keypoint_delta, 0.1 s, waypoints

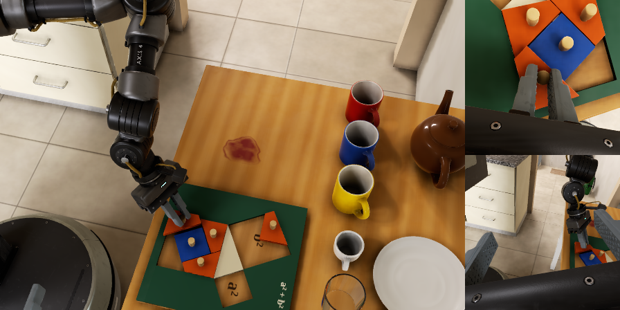R -347 791 251, 9 18 98, 93 -36 -2, 110. L -120 1064 515, 41 84 -35, -65 0 -76, 13. Camera 1117, -1 84 54, 100 1 0

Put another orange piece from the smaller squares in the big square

R500500500 L499506499511499512493499491
